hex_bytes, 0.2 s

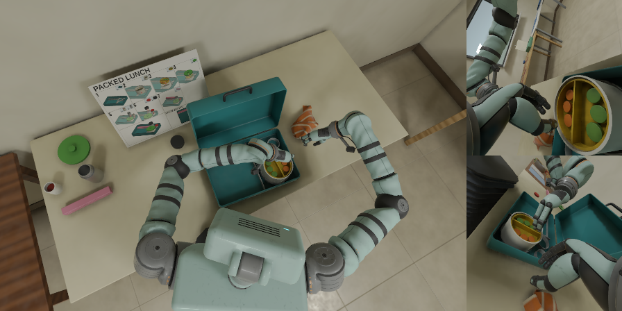R 358 911 362, 0 100 0, -100 0 6, 24, tips 13 21 105, 17 57 106, 3 58 105. L 240 922 309, 17 92 36, -98 11 17, 20, tips 13 -23 105, 18 -56 105, 3 -56 105. Base. Camera 1823, 5 95 32, 100 -5 0

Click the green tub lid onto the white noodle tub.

80A7F77FC800800800B268008008008008008008008008008077F67FA800800800BF580080080080080080080080080080F81D7F2
